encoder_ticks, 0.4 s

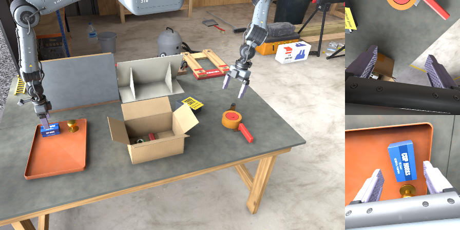R joints 23 78 -120 74 7 5 12, 37 -638 88, 0 0 -100, -99 10 0, 78. L joints 59 59 -88 105 -57 -12 51, 414 259 268, 6 -25 -97, 97 23 0, 94. Torso joints 682. Base. Camera 1311 -503 999, -71 34 -62, 42 91 1
2304,2940,686,2894,2126,2104,2186,78,2722,2725,1052,3240,1395,1917,2627,94,682,0,0,2048

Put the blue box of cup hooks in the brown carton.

2260,2821,660,2747,2177,2129,2264,78,2722,2725,1052,3240,1395,1917,2627,94,682,0,0,2048
